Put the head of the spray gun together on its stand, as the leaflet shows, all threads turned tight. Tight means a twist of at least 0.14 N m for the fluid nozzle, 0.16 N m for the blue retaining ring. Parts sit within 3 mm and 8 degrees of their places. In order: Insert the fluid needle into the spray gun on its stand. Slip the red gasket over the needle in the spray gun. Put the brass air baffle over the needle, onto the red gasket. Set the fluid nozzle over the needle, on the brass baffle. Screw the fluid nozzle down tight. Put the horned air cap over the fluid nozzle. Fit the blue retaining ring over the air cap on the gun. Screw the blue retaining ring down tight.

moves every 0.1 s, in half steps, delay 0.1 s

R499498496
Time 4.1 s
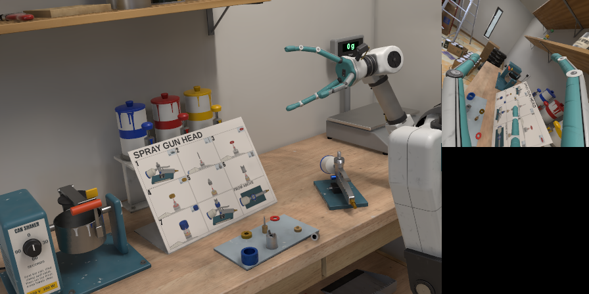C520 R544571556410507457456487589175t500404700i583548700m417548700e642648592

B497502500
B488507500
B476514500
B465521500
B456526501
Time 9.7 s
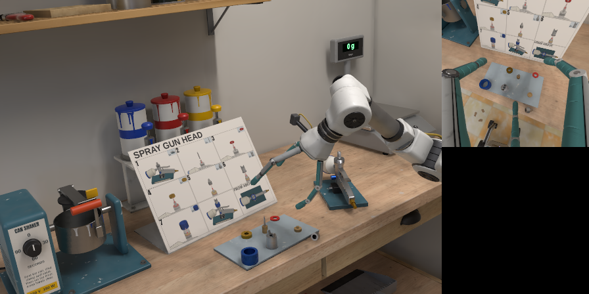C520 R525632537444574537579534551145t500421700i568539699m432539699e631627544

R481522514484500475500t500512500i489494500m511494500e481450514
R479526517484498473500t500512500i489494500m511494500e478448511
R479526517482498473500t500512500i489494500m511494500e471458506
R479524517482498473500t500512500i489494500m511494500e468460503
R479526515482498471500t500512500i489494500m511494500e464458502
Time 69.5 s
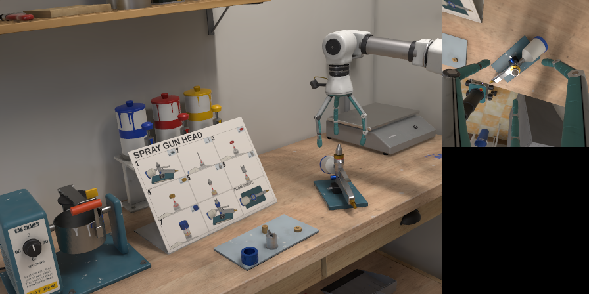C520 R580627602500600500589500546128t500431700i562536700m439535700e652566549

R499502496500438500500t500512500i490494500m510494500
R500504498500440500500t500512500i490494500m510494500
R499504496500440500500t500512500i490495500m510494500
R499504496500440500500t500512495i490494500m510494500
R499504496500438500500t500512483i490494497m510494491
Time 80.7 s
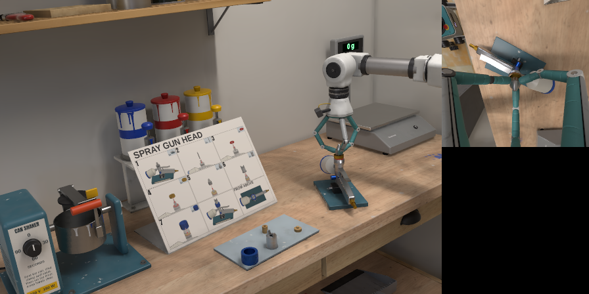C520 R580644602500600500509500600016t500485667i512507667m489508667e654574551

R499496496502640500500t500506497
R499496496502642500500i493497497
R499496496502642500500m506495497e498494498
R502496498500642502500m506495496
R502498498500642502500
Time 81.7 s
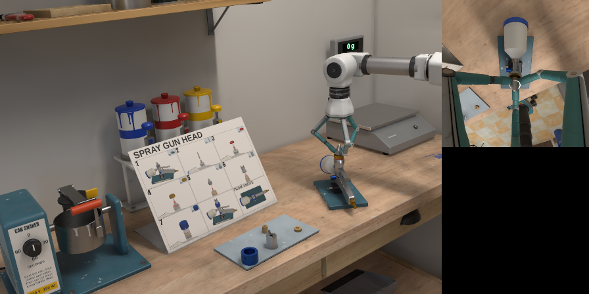C520 R580644601500600500586500448016t500485667i512508667m488508667e654572550

R500498498500642500500
R500498498500642500500
R500498498500642500500
R500498498500642500500e494496499
R500498498500642500500
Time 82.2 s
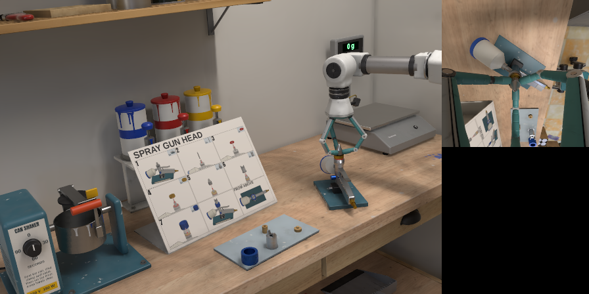C520 R580644601500600500502500400016t500485667i512508667m488508667e654571550

R500498498500642500500
R500498498500642500500
R500498498500640500500
R502498498500640500500e496494499
R502498498500642500500
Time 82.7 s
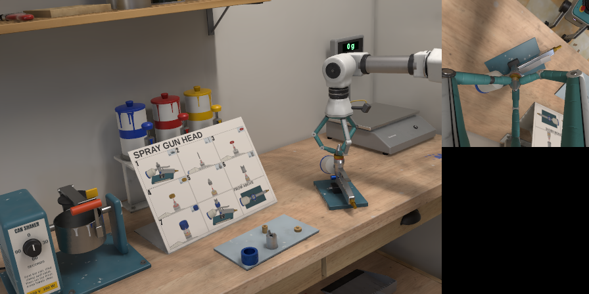C520 R580644601500600500416500446016t500486667i512508667m488508667e653569550

R502498498500642500500
R500498498500634502500
R500498498500596502500
hold
R501498496500520500500t500505497i494498497m505496497
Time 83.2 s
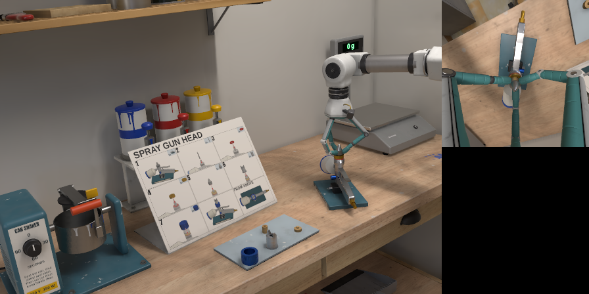C520 R580644602500600500407500537016t500485667i512507667m488508667e653568549

Rt500504497i496499498m504496498
Rt500504498
Ri496498498
Rt500502499i498499499m502498499
R499496496500498500500t500500499i500499500m501500500
R499496496500496500500t500499500i501500500m499500500
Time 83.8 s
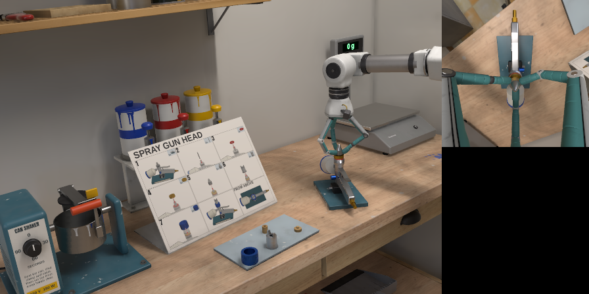C520 R580644602500600500411500545017t500485667i512508667m488508667e653568549

Rt500498500i501501500m498501500
R501496496500472500500t500498500i502501500m498501500
R501498496500430500500t500497500i503501500m497501500
R501498496500392500500t500496500i504502500m496502500e498504500
R499498496500370500500i504502500m496502500
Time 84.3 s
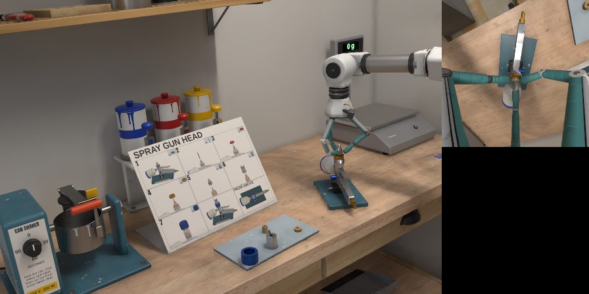C520 R580644601500600500403500523024t500481667i515509667m485509667e653568550

R499494496502362500500
R501496496502358500500t500499500i501500500m499500500
R502496498502358500500t500500501
R502496498500358500500t500500501
R501496496500360500500
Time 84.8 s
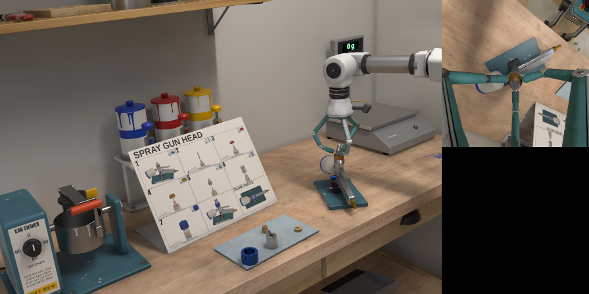C520 R580644601500600500427500431030t500479667i518511667m482511667e654569550

R501498496500360498500
R501498496500358500500e495508503
R500496498500358500500
R500496498500358500500
R502496498502358500500
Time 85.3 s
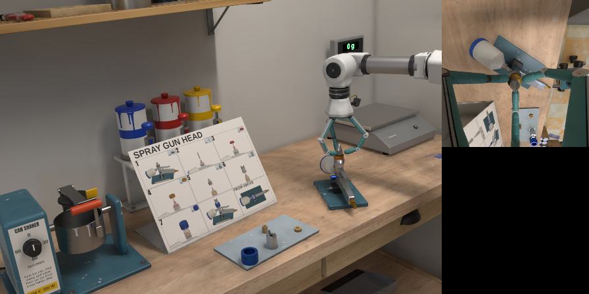C520 R580644601500600500520500402030t500479668i518511667m482511667e654571550

R502498498502358500500
R501498496500358500500
R499496496500360500500e498504500
R500496498500360500500
R500496498500358500500
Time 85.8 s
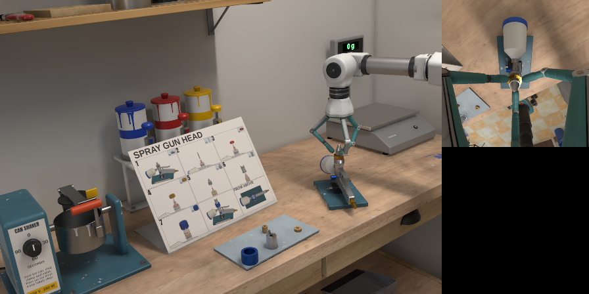C520 R580644602500600500594500465030t500479668i518511667m482511667e654572550

R499496496500358500500
R499498496500358500500
R499496496500358500500
R499496496500358500500
R500496498500360500500e494504501
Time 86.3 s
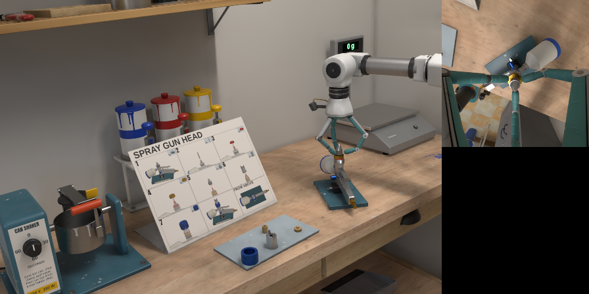C520 R580644602500600500579500562030t500479668i518511667m482511667e654574551

R500498498500360500500
R499496496500358500500
R499496496500358500500
R499496496500358500500
R499498496500384500500
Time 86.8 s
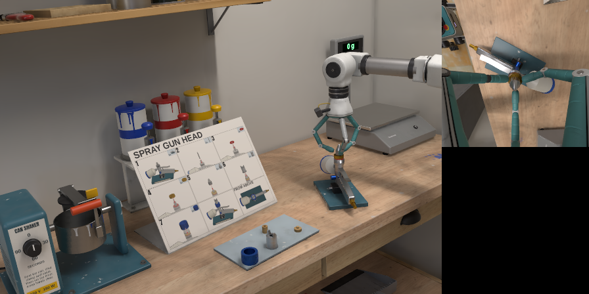C520 R580644602500600500489500599030t500479668i518511667m482511667e654574551

R499498496500426500500
hold
hold
hold
hold
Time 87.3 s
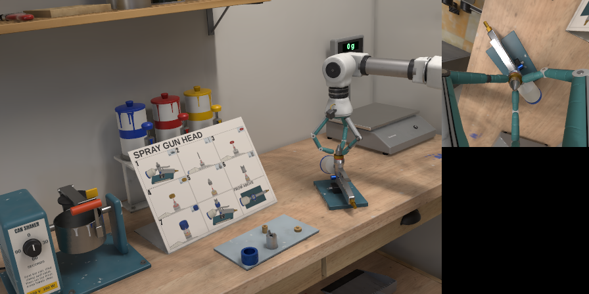C520 R580644602500600500449500586030t500479668i518511667m482511667e654575551

Rt500503500i498499500m502499500
R501496496502502500500t500505500i496498500m504498500
R501496496502504500500t500505500i496498500m504498500
Rt500505500i496497500m504497500
R499496496500504500500t500501500i496497501m504497501
R500498498500510500500i496497500m504498500
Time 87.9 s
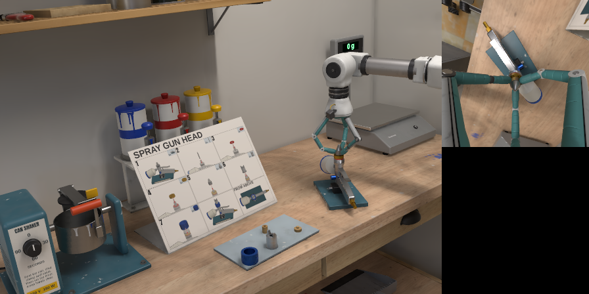C520 R580644602500600500450500587019t500485668i514508667m487508667e654575551

R500498498500548500500t500502499i499499499m501500499e496496499
R501498496500590500500t500506497i497499497m503498497
R501498496500622502500t500508496i493497496m506496496
R501498496500636502500m505496497
R502496498500640502500m506495497
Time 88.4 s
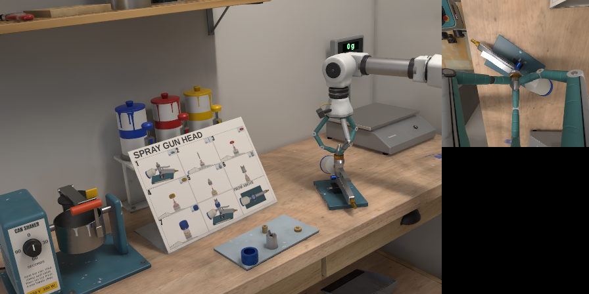C520 R580644602500600500498500600016t500486667i512507667m488508667e654574551

R501496496500642500500i493496496
R501496496500642500500e498494498
R501496496500642500500
R501496496500640500500
R499496496500640500500
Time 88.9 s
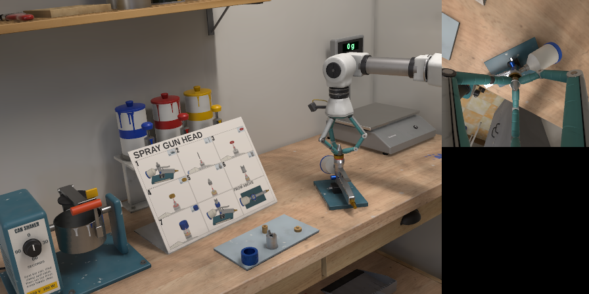C520 R580644602500600500584500554016t500486667i513507667m488507667e654573551

R499496496500640502500
R499498496500642502500e498498500
R501498496500642500500
R499498496500642500500
R499498496500642500500
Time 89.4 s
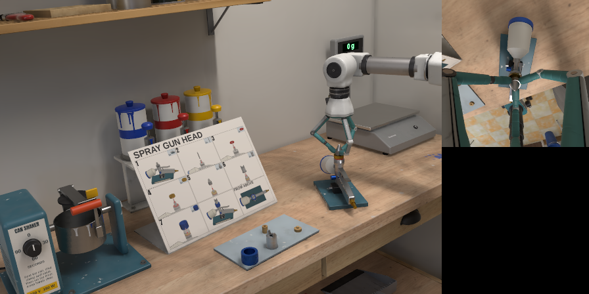C520 R580644601500600500591500458016t500486667i512507667m488507667e654572550

R499498496502642500500e496494499
R499498496500642500500m505494496
R499496496500640500500
R499496496500640500500
R499496496500640500500
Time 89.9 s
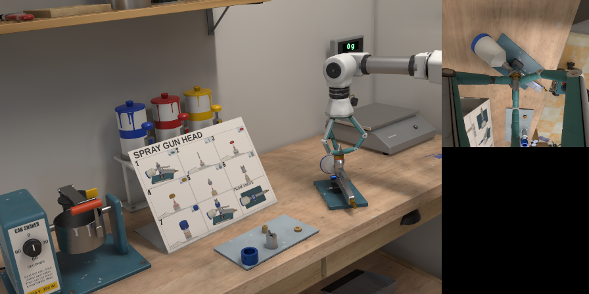C520 R580644601500600500512500401016t500486667i512507667m488507667e654571550

R499496496500642500500
R500496498500642500500e492494500
R500498498500642500500
R500496498500642500500
R500498498500642500500
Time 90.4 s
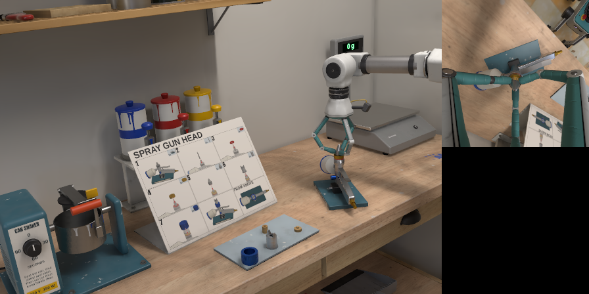C520 R580644601500600500422500437016t500486667i512507667m488507667e653569550

R500498498500642500500
R500498498500642500500e495492497
R500496498500634500500
R502496498500596500500
R501496496500552500500
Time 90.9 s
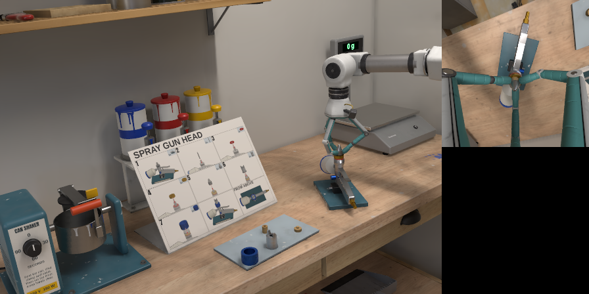C520 R580644602500600500405500531016t500486667i512507667m488507666e653568549

Rt500505497i495497497m504495497
Rt500504498i496498498m503495498
hold
Rt500505498
hold
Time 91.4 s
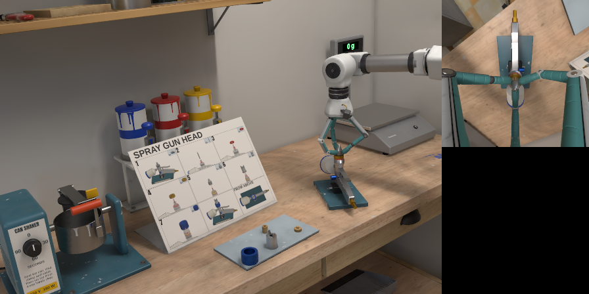C520 R580644602500600500410500544017t500485667i512508667m488507667e653567549

Rt500504498i497498498m503496498
Rt500501499i499499499m501499499
R500498498500498500500t500499500i501500500m499500500
Rt500499500i501501500m499501500
R499498496500488500500t500498500i501501500m498501500
R499498496500452500500t500497500i502501500m498501500
R501498496500410500500t500495500i504502500m496502500
R501496496500378500500i504502500m496502500
R501496496500364500500
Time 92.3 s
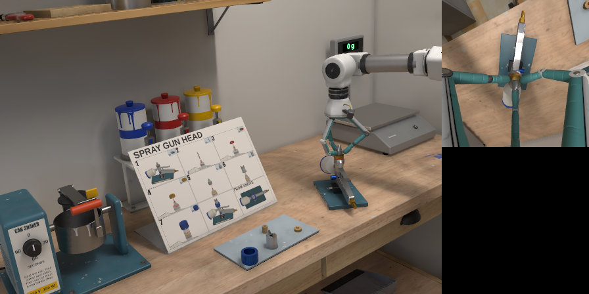C520 R580644602500600500403500523025t500480668i516509667m484509667e653568549

R499496496500360500500
R499496496500358500500e497510503
R501498496500358500500
R501498496502358500500
R501498496502360500500
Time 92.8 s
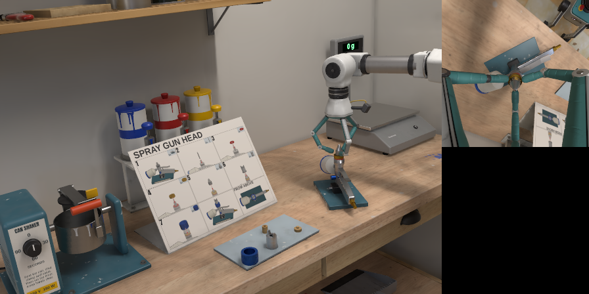C520 R580644601500600500428500431030t500478668i518511667m482510667e653570550

R501496496500360500500
R501496496500360500500e500504500
R501496496500358500500
R502496498500358500500
R500496498500358500500
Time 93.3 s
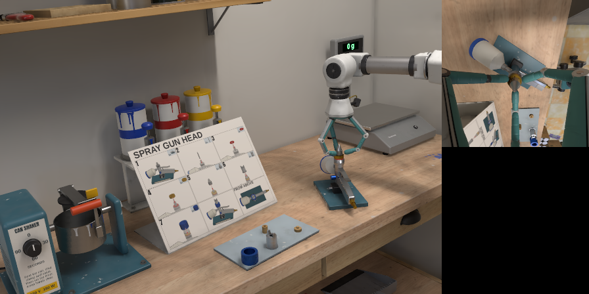C520 R580644601500600500520500402030t500478668i518511667m482510667e654571550

R502498498500358500500
R502498498500358500500
R501498496500358500500
R499496496500360500500e500506500
R500496498502360500500
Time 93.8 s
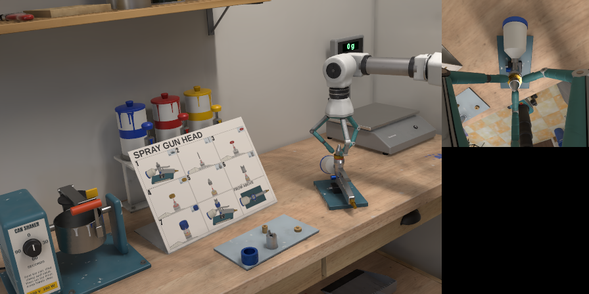C520 R580644601500600500594500466030t500478668i518511667m482510667e654573551

R500496498500358500500
R499498496500358500500
R500498498500358500500
R500498498500358500500
R499496496500358500500e498506500
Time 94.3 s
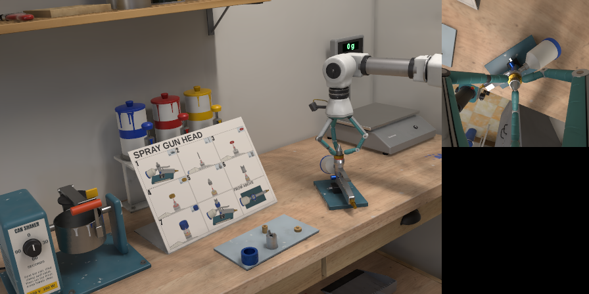C520 R580644602500600500579500562030t500478668i518511667m482510667e654574551

R499496496500358500500
R497496497500360500500
R499496496500360500500
R499498496500366500500
R499498496500404500500
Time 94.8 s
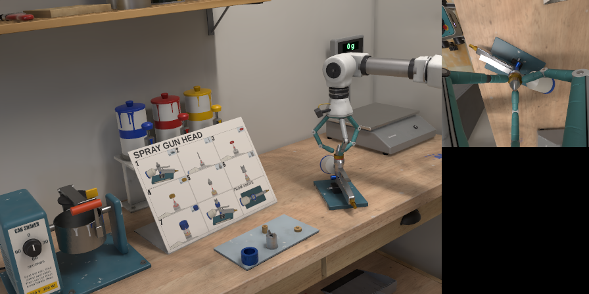C520 R580644602500600500489500599030t500478668i518511667m482510667e654575551

R499496496500446500500
hold
hold
hold
hold
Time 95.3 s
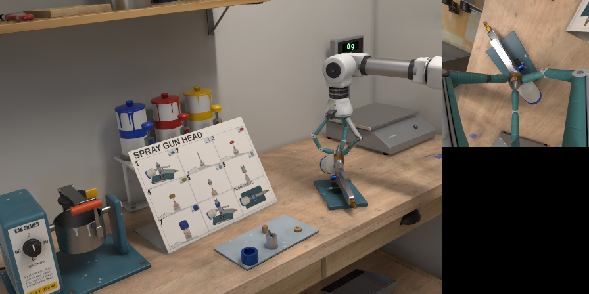C520 R580644602500600500448500586030t500478668i518511667m482510667e654576551

R499498496502502500500t500505500i496497501m504498501
hold
R502498498500504500500t500505500i496497500m504498500
R502496498500504500500t500505500i495497500m505497500
R502496498500504500500t500501500i495498500m505497500
R500496498500512500500i500500499m501500500
